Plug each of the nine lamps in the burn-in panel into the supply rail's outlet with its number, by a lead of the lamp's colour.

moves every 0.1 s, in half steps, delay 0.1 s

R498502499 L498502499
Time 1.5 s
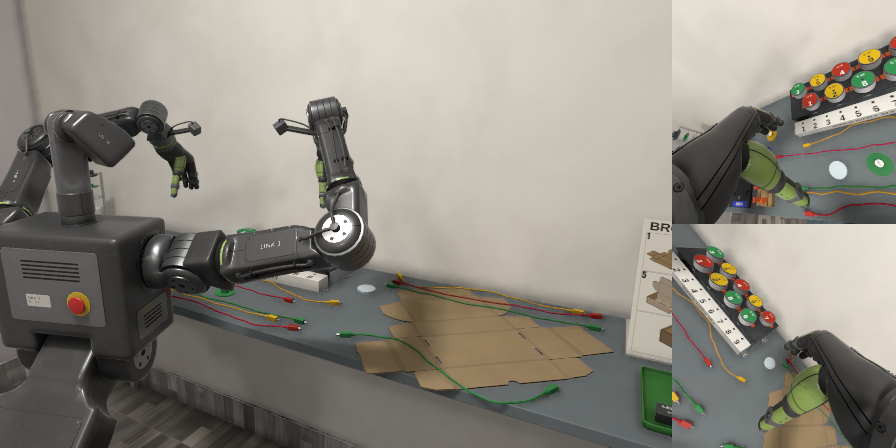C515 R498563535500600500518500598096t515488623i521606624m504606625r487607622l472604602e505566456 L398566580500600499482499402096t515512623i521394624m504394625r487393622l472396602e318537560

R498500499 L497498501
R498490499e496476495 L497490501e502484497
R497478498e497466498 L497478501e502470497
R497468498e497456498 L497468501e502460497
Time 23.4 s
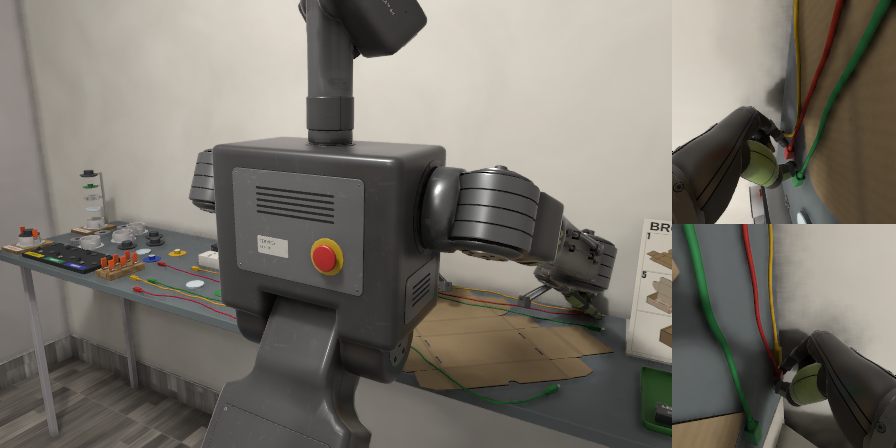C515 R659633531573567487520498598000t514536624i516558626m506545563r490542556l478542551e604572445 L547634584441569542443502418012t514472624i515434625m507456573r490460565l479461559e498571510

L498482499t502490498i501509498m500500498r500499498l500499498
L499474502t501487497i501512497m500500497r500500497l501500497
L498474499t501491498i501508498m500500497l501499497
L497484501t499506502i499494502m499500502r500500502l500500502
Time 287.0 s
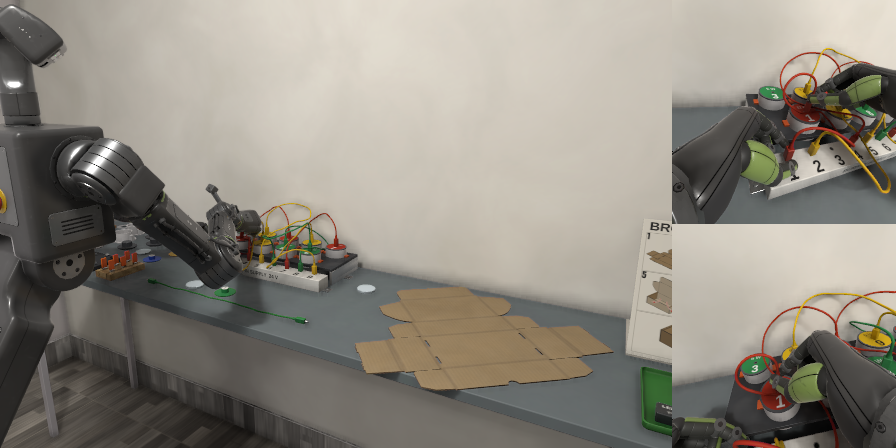C515 R424609633469565569581480555000t523541623i517555626m506544563r490542556l478542551e435598512 L402622627570563465449510415009t515471625i515436626m506456574r490460566l479461559e291567601

Rt494516494i503478491
R499546494486508508500t494510497i502483494m500500501r500501501l500500501e499498506
R498534496482514514500t493506498i501488496m500499502r500500502l501499502
R496520500482518517500t493507498i501486495m500499503r500499503
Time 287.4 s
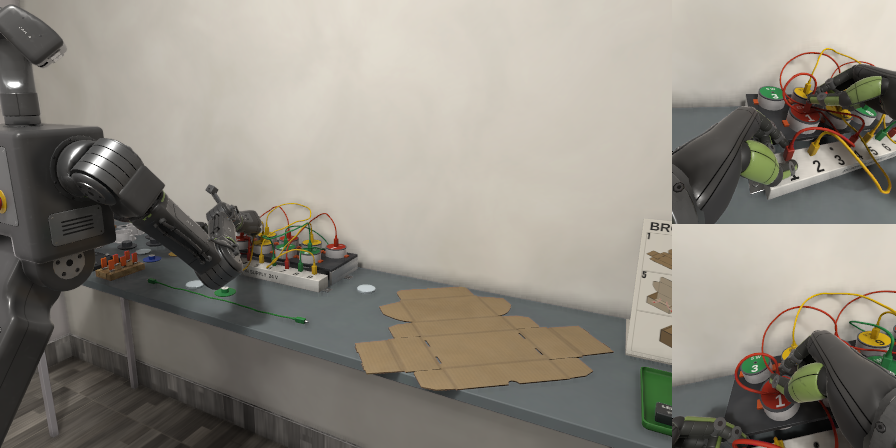C515 R424610633469565569582482554000t523541624i518556627m506545563r490542556l478542551e436598512 L402622627570563465449510415009t515471625i515436626m506456574r490460566l479461559e291567601

R493510500484518518500t494506498i501488496m500499503r500499503l501499503
R494510499490512512500
Rt496509497i501488496m500500502r500500502
R498512496t497511496i502486495
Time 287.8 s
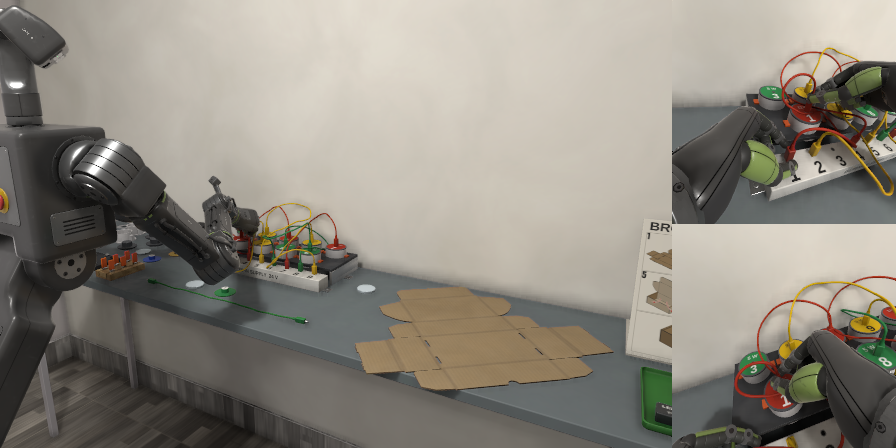C515 R423609634469567567589496545000t519538625i517555626m506544566r490542560l479541554e432597516 L402623627570562465449510415009t515471625i515436626m506456574r490460566l479461559e291567601

Rt497512496i502485495
Ri502485494r500500499
R499504497t497509497i501489496m500500501r500499500 L498498499501500503500
R500496496499500502500t497500499i500499498m500500504r500499503l500500502 L497494501500498507500
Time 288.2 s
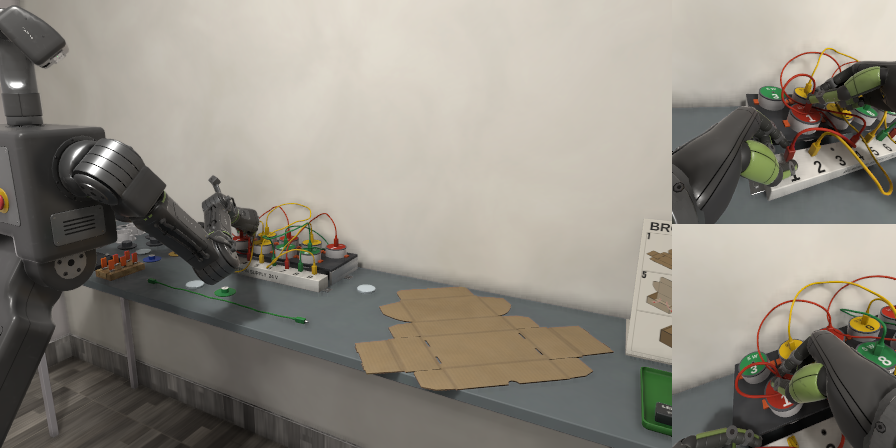C515 R423609634470567567589496545000t518538625i516555626m506544568r490542560l479541555e432597516 L402622627570563465449510415009t515471625i515436626m506456574r490460566l479461559e290567601

R500494496500504504500t497493499i499508499m500500506r500499505 L494486501498498511500
R499496497496506507500t498492500i499509499 L492478502498498515500
R499500497497506505500t498492500i499510500l500500502 L494460513498496518500
R499508497t499496500i499505500m500500501r500500502 L501446522498496518500
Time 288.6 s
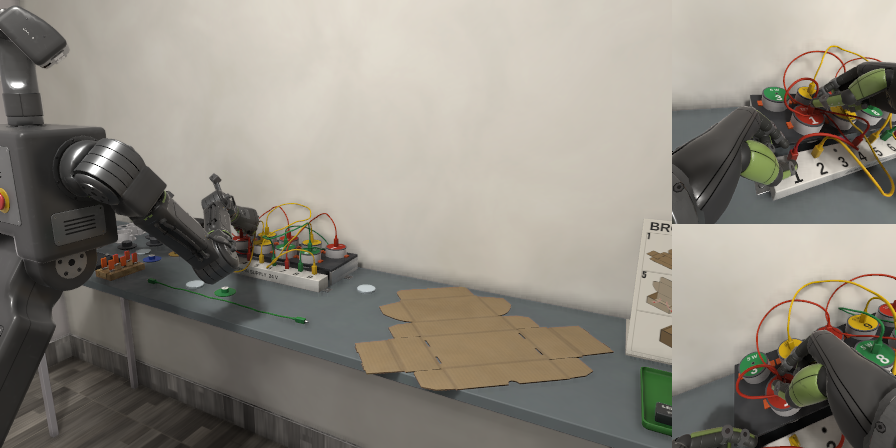C515 R423608634469568567591499542003t516533624i516560625m506544573r490540564l478541557e432597517 L401619628565567466449505414009t515471625i515436626m506456574r490460566l479461559e290561603

R502516497t500499500i500501500 L510440532500498512500
R501518498l500499501 L518442539501500506500e536424513
R501516498 L526464542e530476505
R499510497 L532496536
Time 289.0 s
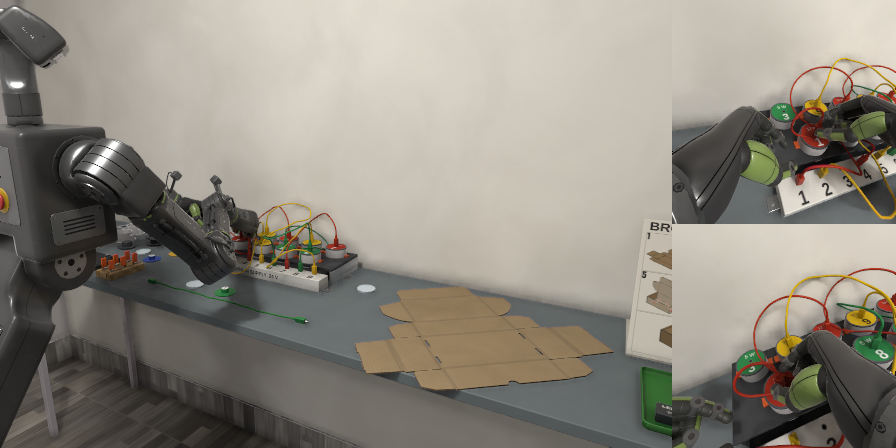C515 R423610634470568567591500541009t515529624i515564625m506544574r490540566l478540558e431597517 L402607636560573467451500413009t515471625i515436626m506456574r490460566l479461559e295544607

R499506497l501499501 L533516518
L535520496
L530518486
L521514485
